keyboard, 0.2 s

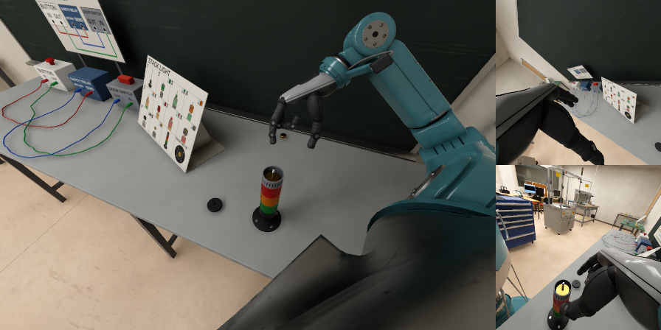R 94 283 320, -9 87 -49, -99 -1 17, 43, tips 15 7 124, 15 86 126, 6 44 74. L -153 -121 229, -7 99 9, 61 12 -78, 96, tips 15 12 123, 21 -106 124, 4 -106 125. Base. Camera 580, 0 75 66, 100 0 0

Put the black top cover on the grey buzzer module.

R> a33 w7 q1 x1
